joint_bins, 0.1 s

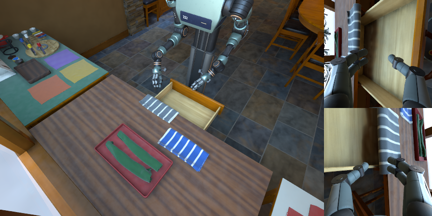R joints -26 -7 107 33 -50 -29, 398 -96 838, 56 47 -68, 77 0 63, 43, tips 0 -31 145, 12 29 147, -12 29 147. L joints -55 -3 116 55 -27 -55, 239 141 833, 66 -37 -65, -70 0 -71, 46, tips 0 32 145, 12 -31 146, -12 -31 146. Torso joints 825. Base. Camera 1106 500 1724, -49 -38 -78, -62 79 0

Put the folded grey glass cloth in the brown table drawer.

129 129 124 134 133 122 96 128 127 128 128 128 128 128 128 128 141 127 125 114 121 142 98 128 129 128 128 128 128 128 128 128 128 128 128 128
